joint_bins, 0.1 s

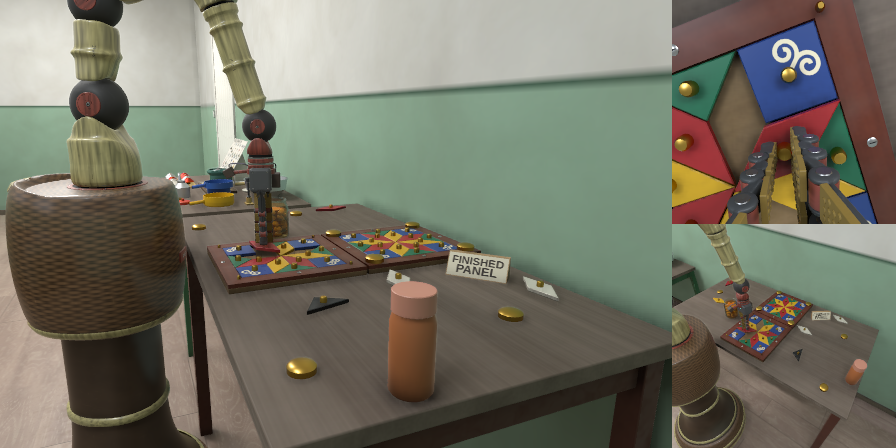R joints 1 4 47 112 0 17 -2, 411 -7 58, 0 0 -100, -2 100 0, 12. Torso joints 315. Base. Camera 524 -1207 371, 6 97 -23, 100 -6 0

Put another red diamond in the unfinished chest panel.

128 129 128 127 128 127 128 0 128 128 128 128
